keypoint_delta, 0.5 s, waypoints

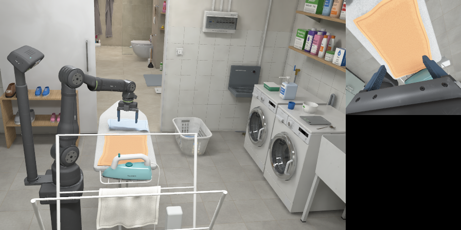R -228 843 1833, 0 100 -4, 100 0 -10, 100. Camera 1928, 3 39 92, 100 -7 0

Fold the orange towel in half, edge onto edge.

R502484520501500507501499506
